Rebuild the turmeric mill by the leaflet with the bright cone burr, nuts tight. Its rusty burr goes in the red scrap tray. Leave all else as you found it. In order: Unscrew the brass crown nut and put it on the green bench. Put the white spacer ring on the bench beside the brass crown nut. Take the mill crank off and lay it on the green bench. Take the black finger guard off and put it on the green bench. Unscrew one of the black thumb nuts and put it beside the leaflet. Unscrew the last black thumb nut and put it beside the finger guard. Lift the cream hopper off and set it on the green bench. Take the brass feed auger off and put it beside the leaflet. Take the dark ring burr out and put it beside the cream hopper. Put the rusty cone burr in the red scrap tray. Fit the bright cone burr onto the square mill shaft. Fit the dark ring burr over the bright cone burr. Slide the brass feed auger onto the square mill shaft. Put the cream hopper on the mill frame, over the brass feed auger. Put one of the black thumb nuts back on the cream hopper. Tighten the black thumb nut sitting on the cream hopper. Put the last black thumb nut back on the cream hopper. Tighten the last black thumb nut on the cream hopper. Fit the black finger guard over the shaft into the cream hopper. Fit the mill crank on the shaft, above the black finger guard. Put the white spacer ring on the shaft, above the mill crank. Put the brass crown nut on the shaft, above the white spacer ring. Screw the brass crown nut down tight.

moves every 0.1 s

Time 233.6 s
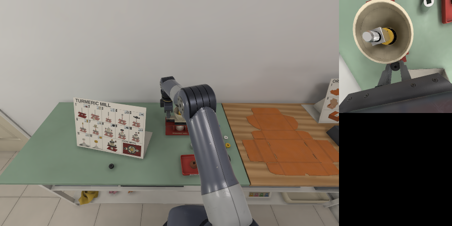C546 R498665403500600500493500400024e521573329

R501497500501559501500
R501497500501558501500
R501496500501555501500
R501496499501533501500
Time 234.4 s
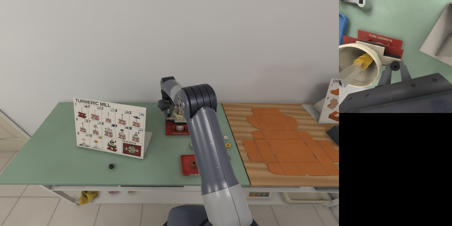C546 R499665403499600501414500449024e521572328

R500496499500500500506
hold
hold
R501501499500496500500
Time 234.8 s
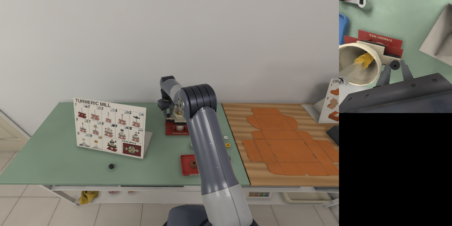C546 R498664403499600501414500449030e521572328

R501501499500475500500
R501502499500453500500
R501501499500444500500
R500500499501441500500
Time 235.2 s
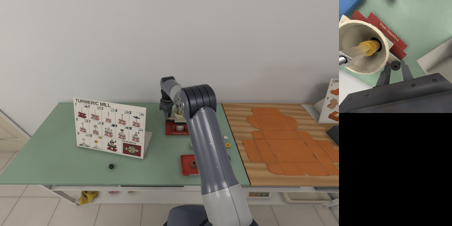C546 R498665403499600500457500410030e521573329

R500499498501442499500
R501499498500442499500
R501499499500441499500
R501499499500442500500
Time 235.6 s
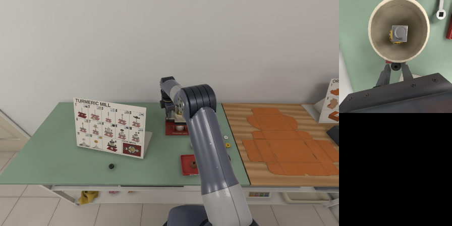C546 R498665403499600501533501405030e521572329

R501499499500441500500
R501499499500441499500
R501499499501441499500
R501499499501442500500
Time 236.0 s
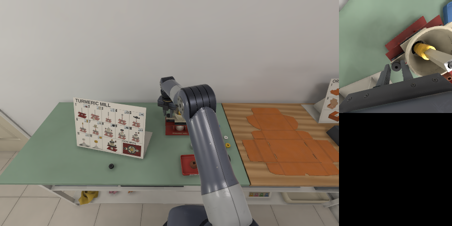C546 R498665403499600501597501477030e520572329

R501498499500442500500
R501499499500441499500
R501499499500441499500
R501499498500443499500
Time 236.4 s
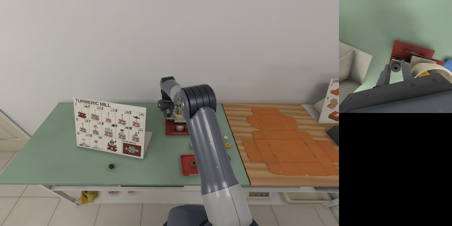C546 R498665403499600500579500561030e521573329

R501499499501442500500
R500499499501441500500
R501499499500442499500
R501499499500443499500
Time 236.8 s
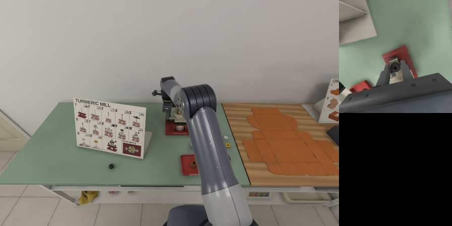C546 R498665403499600501502499600030e521573329

R501499499500442500500
R501498498501441500500
R501499499501441499500
R501499499501442499500
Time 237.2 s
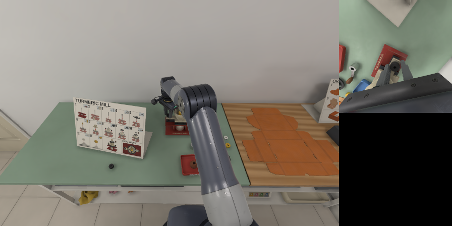C546 R498665403499600501424499565030e521572329

R501499499500441499500
R501498499500445500480
R501499499500467500500
hold
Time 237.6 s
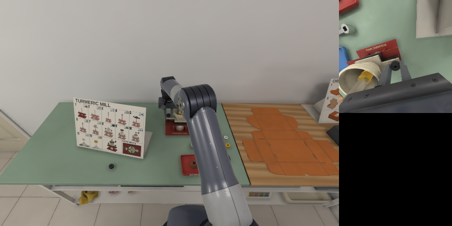C546 R499665403499600500400499497025e521573329

hold
R500499499500504500500
R500499499500525501500
R500499499501547501500
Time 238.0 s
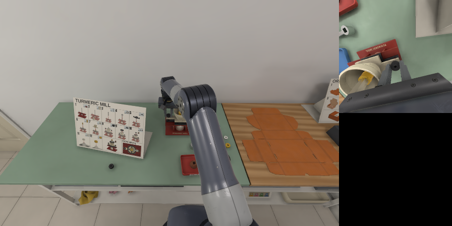C546 R499665403499600500401499511024e521573329

R500499499500557501500
R499499499500558501500
R499499499500560501500
R499499499500559502500
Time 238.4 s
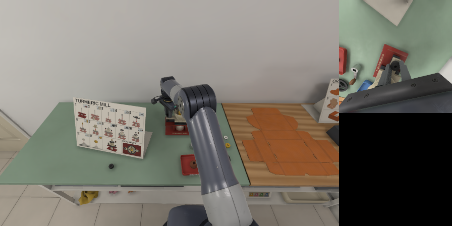C546 R499665403500600500445500584024e520573329

R499499499501558502500
R499499500501559501500
R499499500501560501500
R499499500501560502500
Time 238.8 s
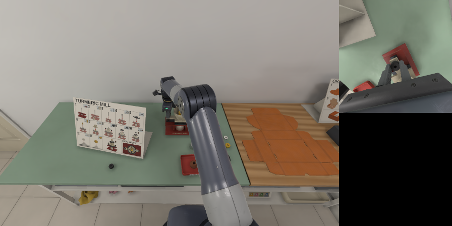C546 R499665403500600500531500595024e520573329

R499499501501559502500
R499499501501559501500
R499499501501559501500
R499499501501559501500
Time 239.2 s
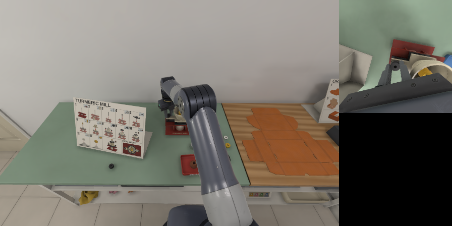C546 R499665402500600500593500536024e520573329

R499499501501559501500
R499499501501558501500
R500499501501559501500
R500499501501560501500
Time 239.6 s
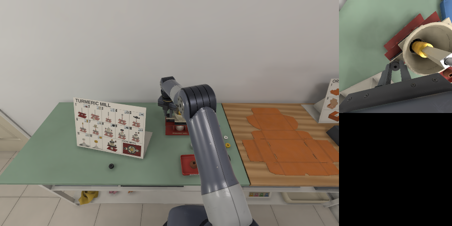C546 R499665402500600500587500450024e520573329

R500499501501559501500
R500499501501558501500
R501499501501559501500
R501499501501558501500
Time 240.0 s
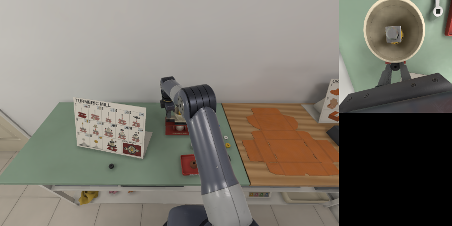C546 R498665403499600500515500401024e521573329

R501499500501558501500
R501499500501559501500
R501499500501559501500
R501499500501554500500
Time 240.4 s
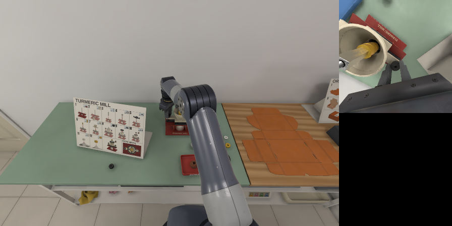C546 R499665403499600500433499426024e521573329

R501499499501534500500
R500499499501512500500
hold
hold
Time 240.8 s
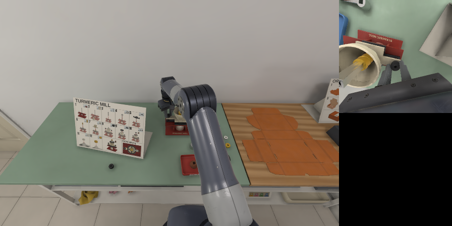C546 R498665403499600500414499449024e521573329

R501499499501500500510
R501499499501500500506
hold
hold
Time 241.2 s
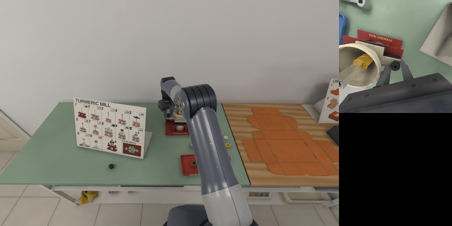C546 R499666403499600501414500449030e521572329

R501499499500496500500
R500499499500475500500
R500499499500453499500
R500499498500444499500
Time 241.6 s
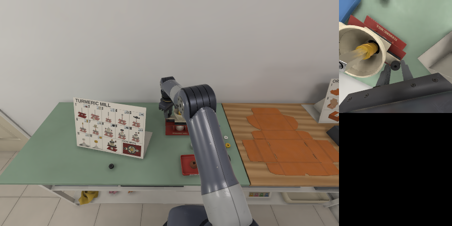C546 R498666403499600501447500415030e521573329

R501499498500441500500
R501499499500442500500
R501499500501443500500
R501499499501442499500
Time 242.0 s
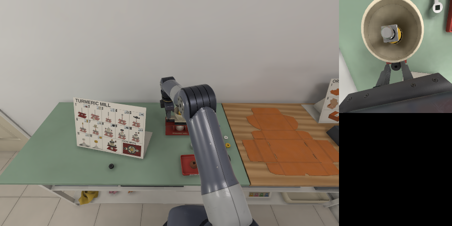C546 R498666403499600501532501405030e521573329

R501499498500441499500
R501499499500441499500
R501499499500442500500
R501499499500442500500
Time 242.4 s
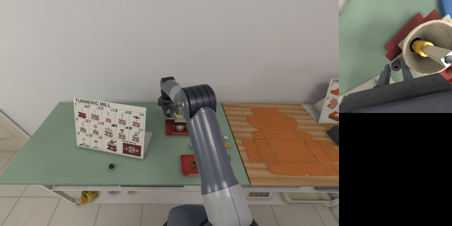C546 R498666403499600501594501466030e520573329

R501499499500442500500
R501499499501442499500
R501499499501442499500
R500498498500442499500
